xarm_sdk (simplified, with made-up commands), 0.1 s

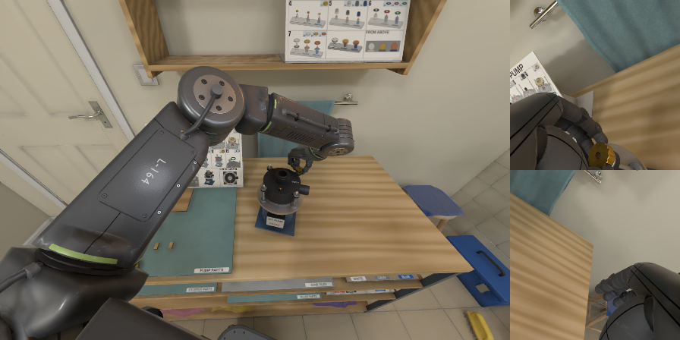R 418 -385 382, 0 0 -100, 100 0 0, 81, tips 13 -10 103, 18 89 104, 3 90 105, -11 90 102, -24 88 86. L 591 12 226, 0 0 -100, -66 -75 0, 16, tips 12 -25 104, 20 -54 105, 5 -54 104, -8 -34 52, -18 -33 48. Base. Head 18 42. Camera 132 23 612, 71 23 -67, 31 -95 0
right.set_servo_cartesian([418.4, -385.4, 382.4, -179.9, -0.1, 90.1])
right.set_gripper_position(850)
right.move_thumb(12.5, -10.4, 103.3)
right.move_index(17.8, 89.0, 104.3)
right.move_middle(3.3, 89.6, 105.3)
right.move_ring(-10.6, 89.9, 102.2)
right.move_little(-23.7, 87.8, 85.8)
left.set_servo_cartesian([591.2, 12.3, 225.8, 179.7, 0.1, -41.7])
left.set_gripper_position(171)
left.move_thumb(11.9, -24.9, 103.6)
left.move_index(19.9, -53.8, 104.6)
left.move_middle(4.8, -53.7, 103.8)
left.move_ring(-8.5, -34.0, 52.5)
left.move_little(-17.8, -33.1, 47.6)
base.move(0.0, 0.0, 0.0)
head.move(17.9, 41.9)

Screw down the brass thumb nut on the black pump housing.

right.set_servo_cartesian([418.7, -385.1, 382.4, -179.9, 0.0, 90.1])
left.set_servo_cartesian([591.8, 13.0, 226.1, 179.7, 0.2, -53.7])
left.set_gripper_position(13)
left.move_thumb(17.9, -59.9, 85.6)
left.move_index(17.0, -35.8, 97.6)
left.move_middle(4.7, -37.7, 96.8)
left.move_ring(-8.5, -34.0, 50.5)
left.move_little(-16.8, -33.1, 45.6)
